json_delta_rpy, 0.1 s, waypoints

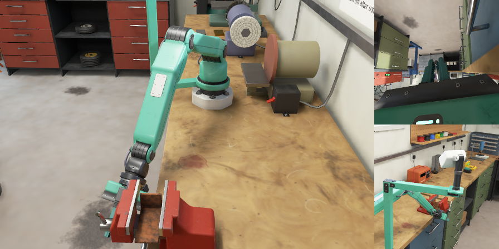R 583 -446 -21, 62 -48 -62, 48 86 -18, 12. Camera 1157 -397 647, -82 20 -53, 24 97 0

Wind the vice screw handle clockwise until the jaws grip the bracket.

{"arm": {"position": {"x": -0.4, "y": 0.3, "z": -0.2}, "rotation": {"roll": 0.1, "pitch": 0.0, "yaw": 0.1}, "grip": 0.00}}
